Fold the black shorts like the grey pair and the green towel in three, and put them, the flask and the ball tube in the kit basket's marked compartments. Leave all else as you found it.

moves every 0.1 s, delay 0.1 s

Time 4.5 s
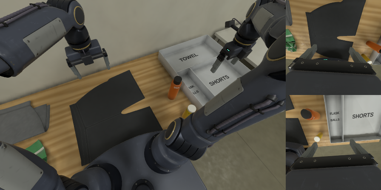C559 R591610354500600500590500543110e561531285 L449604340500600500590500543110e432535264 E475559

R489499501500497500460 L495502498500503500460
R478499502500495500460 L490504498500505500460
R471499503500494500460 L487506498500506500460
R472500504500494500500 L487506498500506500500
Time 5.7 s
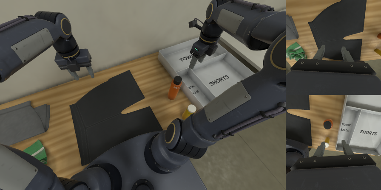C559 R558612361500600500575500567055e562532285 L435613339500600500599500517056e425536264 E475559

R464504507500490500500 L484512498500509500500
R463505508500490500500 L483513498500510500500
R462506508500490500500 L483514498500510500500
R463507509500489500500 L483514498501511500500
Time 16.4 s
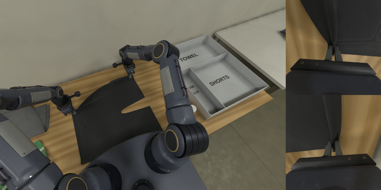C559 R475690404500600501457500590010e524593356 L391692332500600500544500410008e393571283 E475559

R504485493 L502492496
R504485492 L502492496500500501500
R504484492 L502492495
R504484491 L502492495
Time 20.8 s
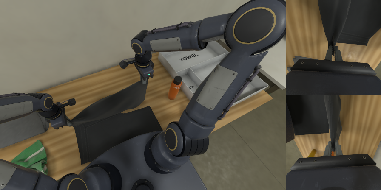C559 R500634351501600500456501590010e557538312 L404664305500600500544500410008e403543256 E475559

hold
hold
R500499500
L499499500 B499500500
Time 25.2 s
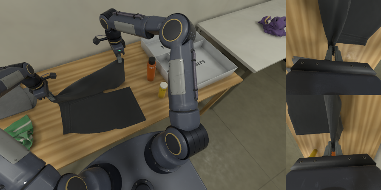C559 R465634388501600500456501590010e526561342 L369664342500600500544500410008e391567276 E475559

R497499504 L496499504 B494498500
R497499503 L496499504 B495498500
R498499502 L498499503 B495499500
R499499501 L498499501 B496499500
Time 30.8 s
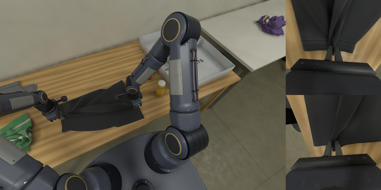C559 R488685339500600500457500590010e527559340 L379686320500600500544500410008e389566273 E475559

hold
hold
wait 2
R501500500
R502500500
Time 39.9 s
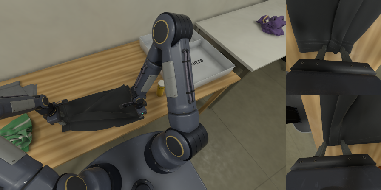C559 R494688330500600500456500590047e521556337 L380688317500600500544500410047e388566273 E475559

hold
hold
hold
hold
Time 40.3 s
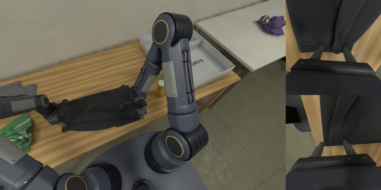C559 R494688330500600500456500590065e521556337 L380688317500600500544500410066e388566273 E475559

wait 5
R500499499
hold
hold
hold
L503501498
L506502497
L507502495
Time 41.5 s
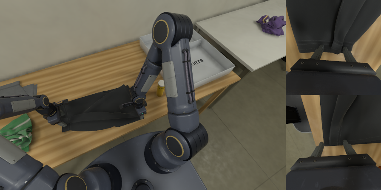C559 R494688330500600500456500590065e521556337 L381689317500600500544500410066e389566273 E475559

L507501494
L506500494500499500500
L507500493
L507499492
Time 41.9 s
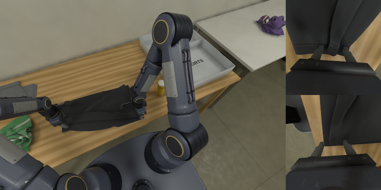C559 R494688330500600500456500590065e521556337 L383690315500600500544500410066e390564273 E475559

L508499491
L509499491
L509499490
L509499489
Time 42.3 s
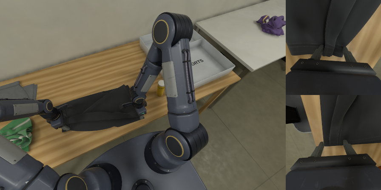C559 R494688330500600500456500590065e521556337 L387689311500600500544500410066e391562273 E475559

L509500488
L509499488
L509499488
L509499488
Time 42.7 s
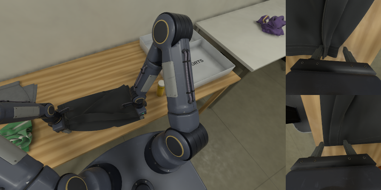C559 R494688330500600500456500590065e521556337 L390689307500600500544500410066e393560272 E475559

L508500488
L507500488
L506499489
L506499491
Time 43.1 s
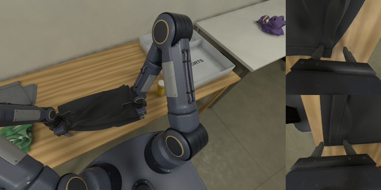C559 R494688330500600500456500590065e521556337 L393690302500600500544500410066e394558272 E475559

L505499491
L505500491
L504499492
L503499495
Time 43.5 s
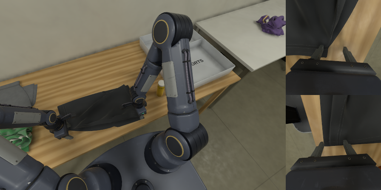C559 R494688330500600500456500590065e521556337 L395690299500600500544500410066e395557271 E475559

hold
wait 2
R500500498 L505495501500500500517
L510491502
R500500498 L514488503500501500500
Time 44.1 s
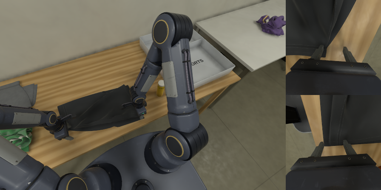C559 R494688330500600500456500590065e521556337 L396688299500600500544500410066e397556271 E475559

L515488503
R500500498 L517490504
R499501498 L518492504
L521495505
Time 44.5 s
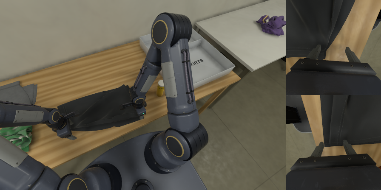C559 R494688329500600500456500590065e520556337 L403684301500600500544500410083e401552272 E475559

R499500499 L523498505
R499500498 L526499506
L528499506
R500500498 L531500506
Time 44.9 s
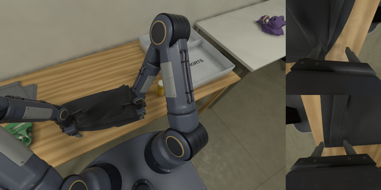C559 R493688329500600500456500590065e519556337 L412683303500600500544500410083e408551277 E475559

R499500498 L532500506
R499501498 L531500506
R499501498 L529500506
R499500498 L527500507
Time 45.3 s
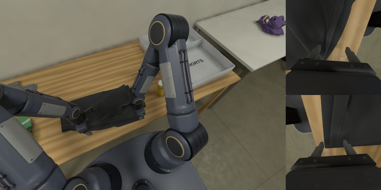C559 R492689328500600500456500590065e518557336 L425683306500600500544500410083e417551283 E475559

R499500498 L524500507
R498501497 L521501506
L518504505
R498501498 L516507505
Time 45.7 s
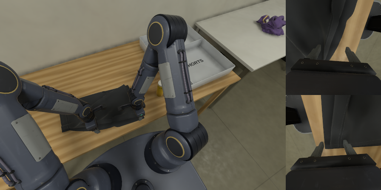C559 R492689328500600500456500590065e517557336 L435684309500600500544500410083e424552287 E475559

R499501498 L514510504
R499501497 L513512504
R499500497 L510511503
L506506502
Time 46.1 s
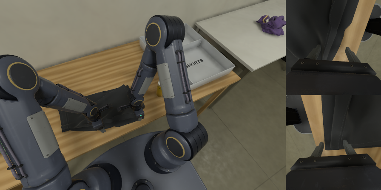C559 R491690327500600500456500590065e515557336 L440689311500600500544500410083e430555292 E475559

R500500498
L500500499
hold
hold
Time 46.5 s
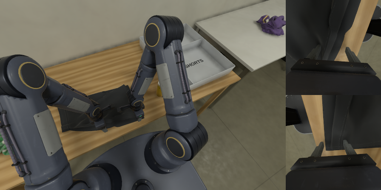C559 R491690327500600500456500590065e515557336 L441690312500600500544500410083e430556293 E475559

hold
R500500499
R500501499 L500500499
L500501499
R500501499 L500502499
R500502499 L500502499
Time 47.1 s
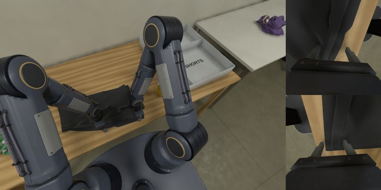C559 R491690327500600500456500590065e514558336 L441690312500600500544500410083e430556293 E475559

R500502499499501500500 L501502500
R500502500 L501502500
hold
R500501499 L500501499
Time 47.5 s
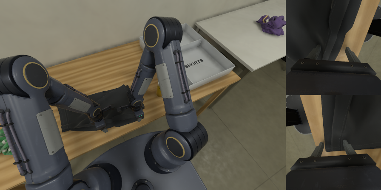C559 R491691327500600499457501590065e514559337 L441691312500600500544500410083e431557294 E475559

R500502499 L500502499
L500502499
R500502499 L500502499
R500500499 L500499499
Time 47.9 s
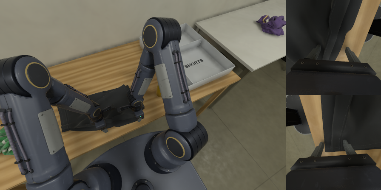C559 R491692327500600500457500590065e513559337 L441692312500600500544500410083e431558295 E475559

hold
hold
hold
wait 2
R502500497 L501500497
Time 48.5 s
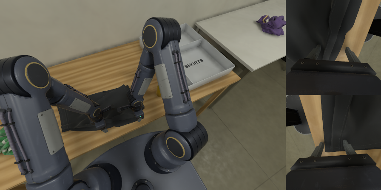C559 R491692327500600500457500590065e514559337 L441692312500600500544500410083e431557294 E475559

R503500496 L502500495
R504500494 L503500494
R504500493 L503500493
R504500492 L503500493
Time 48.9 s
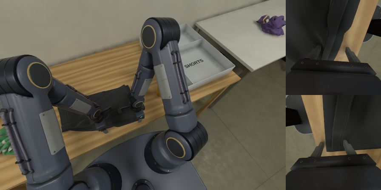C559 R492692325500600500457500590066e512558336 L442692310500600500544500410083e433557294 E475559

R504500492 L503499492
R505500493500499500500 L504499492
R505500493 L504500493
R504500494 L503500494499500499500
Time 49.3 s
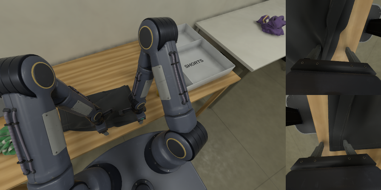C559 R493692323500600500456500590065e511558335 L443692307500600500544500410083e435556294 E475559

R503500495 L502500495
R502500496 L501499496
hold
hold
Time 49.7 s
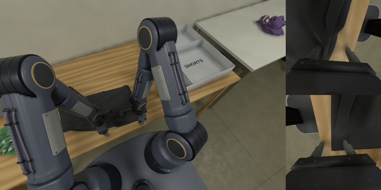C559 R494692322500600500456500590065e510557334 L444692306501600499544499410083e435556294 E475559

hold
R500500499
hold
R501500498 L501500498
R502500497501500500500 L502500496
R502500496 L503500494
R502500496 L503500493
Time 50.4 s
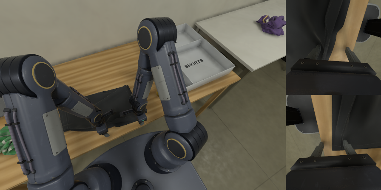C559 R495692321500600500456500590065e510557334 L444692305501600499544499410083e436556294 E475559

R502500496 L503500493501500501500
R503500495 L503500492
R503500494 L504500491
R503500494 L504500492
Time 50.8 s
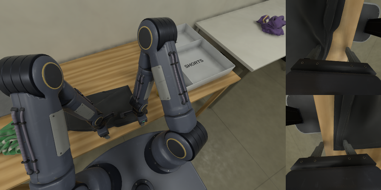C559 R495692319500600501456499590065e510558335 L446692302500600500544500410083e441555294 E475559

R502500495 L504500492
R503500496 L503500493
R503500497500501500500 L502500494
R502500497 L502500495
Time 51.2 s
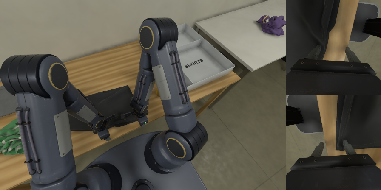C559 R496692318500600500456499590065e511558336 L447692300500600500544500410083e443555294 E475559

L502500496
hold
hold
hold
R500490500 L499490500500500500483
